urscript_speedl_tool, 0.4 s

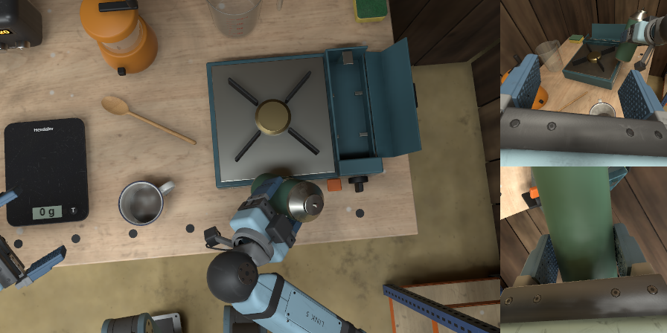R 62 834 38, 48 56 68, -56 -40 73, 65. L -292 673 -4, 84 7 54, 48 37 -79, 94. Camera 1030, 1 99 12, 100 -1 0

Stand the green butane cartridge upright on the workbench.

speedl(in_tool([0.057, -0.049, -0.010, 0.03, -0.23, -0.70]), a=5) # right
rq_move(107) # right
speedl(in_tool([0.000, 0.000, 0.000, 0.00, 0.00, 0.00]), a=5) # left
rq_move(0) # left
